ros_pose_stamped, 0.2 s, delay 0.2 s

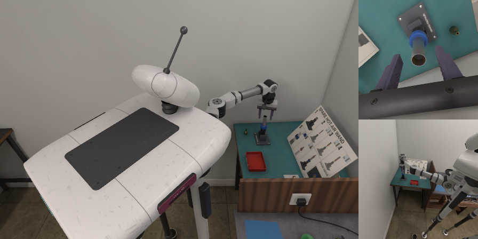R 923 11 192, 0 0 -100, -43 90 0, 56. Base. Camera -225 -500 1154, 51 60 -62, 70 -71 -11
pose: {position: {x: 0.9230, y: 0.0111, z: 0.1923}, orientation: {x: -0.221, y: 0.975, z: 0.001, w: 0.001}}
gripper: {position: 0.0556}
base: {forward: 0.0000, left: 0.0000, turn_left: 0.000}

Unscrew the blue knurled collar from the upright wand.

pose: {position: {x: 0.9229, y: 0.0111, z: 0.1304}, orientation: {x: -0.126, y: 0.992, z: 0.001, w: 0.000}}
base: {forward: -0.0001, left: 0.0000, turn_left: 0.000}
